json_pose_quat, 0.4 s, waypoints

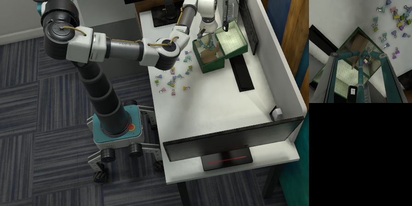R 598 63 108, 1 -2 -100, -33 94 -2, 0, tips 0 -8 199, 4 3 199, -4 3 199. Camera 381 -1094 1525, -6 53 -84, 98 -12 -15
{"arm": {"position": [0.598, 0.063, 0.108], "rotation": [0.001, -0.169, 0.986, -0.008], "gripper": 0.000, "thumb": [0.000, -0.008, 0.199], "index": [0.004, 0.003, 0.199], "middle": [-0.004, 0.003, 0.199]}}

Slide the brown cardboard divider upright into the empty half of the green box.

{"arm": {"position": [0.598, 0.061, 0.069], "rotation": [0.002, -0.068, 0.998, -0.006], "gripper": 0.008, "thumb": [0.000, 0.005, 0.194], "index": [-0.012, -0.007, 0.191], "middle": [0.010, -0.006, 0.192]}}
